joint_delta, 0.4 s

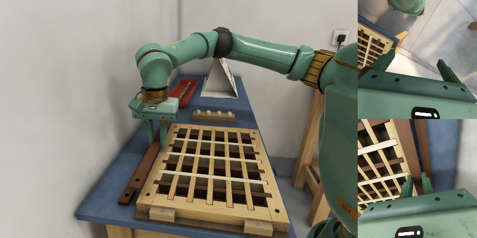R joints 121 31 -108 79 -106 100 -56, 613 -198 56, 1 0 -100, 94 -34 1, 23. L joints 130 52 -72 127 -107 140 -149, 356 206 221, 0 0 -100, 0 100 0, 110. Torso joints 194. Base. Camera 644 323 361, -16 -89 -42, -98 17 0

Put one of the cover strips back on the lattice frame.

R499512508561494494553477 L500500500501500500500500 B500500500
